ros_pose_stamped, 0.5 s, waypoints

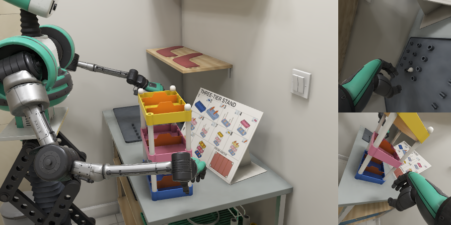R 481 -322 128, 11 28 -95, 35 89 31, 29, tips 15 25 124, 21 69 125, 4 69 125, -12 70 122, -28 72 109. L 487 512 132, 21 40 -89, -97 18 -15, 28, tips 15 -25 125, 24 -69 126, 7 -68 126, -10 -40 66, -22 -39 59. Base. Camera 321 -1188 694, 12 93 -34, 99 -14 -4
right_pose: {position: {x: 0.4814, y: -0.3216, z: 0.1281}, orientation: {x: 0.184, y: 0.971, z: 0.152, w: 0.029}}
right_gripper: {position: 0.0294}
right_thumb: {thumb_x: 0.0151, thumb_y: 0.0248, thumb_z: 0.1245}
right_index: {index_x: 0.0209, index_y: 0.0691, index_z: 0.1251}
right_middle: {middle_x: 0.0041, middle_y: 0.0695, middle_z: 0.1249}
right_ring: {ring_x: -0.0124, ring_y: 0.0701, ring_z: 0.1217}
right_little: {little_x: -0.0275, little_y: 0.0721, little_z: 0.1094}
left_pose: {position: {x: 0.4869, y: 0.5117, z: 0.1316}, orientation: {x: -0.635, y: 0.737, z: 0.084, w: 0.216}}
left_gripper: {position: 0.0282}
left_thumb: {thumb_x: 0.0154, thumb_y: -0.0253, thumb_z: 0.1246}
left_index: {index_x: 0.0235, index_y: -0.0690, index_z: 0.1260}
left_middle: {middle_x: 0.0065, middle_y: -0.0680, middle_z: 0.1255}
left_ring: {ring_x: -0.0096, ring_y: -0.0398, ring_z: 0.0663}
left_little: {little_x: -0.0217, little_y: -0.0393, little_z: 0.0593}
base: {forward: 0.0000, left: 0.0000, turn_left: 0.000}

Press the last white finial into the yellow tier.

right_pose: {position: {x: 0.4812, y: -0.3217, z: 0.1281}, orientation: {x: 0.184, y: 0.971, z: 0.152, w: 0.030}}
right_gripper: {position: 0.0298}
right_thumb: {thumb_x: 0.0151, thumb_y: 0.0249, thumb_z: 0.1245}
right_index: {index_x: 0.0209, index_y: 0.0690, index_z: 0.1255}
right_middle: {middle_x: 0.0041, middle_y: 0.0690, middle_z: 0.1254}
right_ring: {ring_x: -0.0124, ring_y: 0.0700, ring_z: 0.1217}
right_little: {little_x: -0.0274, little_y: 0.0720, little_z: 0.1094}
left_pose: {position: {x: 0.5375, y: 0.4938, z: 0.0754}, orientation: {x: -0.478, y: 0.826, z: 0.134, w: 0.268}}
left_gripper: {position: 0.0287}
left_thumb: {thumb_x: 0.0148, thumb_y: -0.0249, thumb_z: 0.1246}
left_middle: {middle_x: 0.0066, middle_y: -0.0688, middle_z: 0.1256}
left_ring: {ring_x: -0.0096, ring_y: -0.0399, ring_z: 0.0664}
left_little: {little_x: -0.0215, little_y: -0.0393, little_z: 0.0594}
base: {forward: -0.0001, left: 0.0000, turn_left: 0.000}
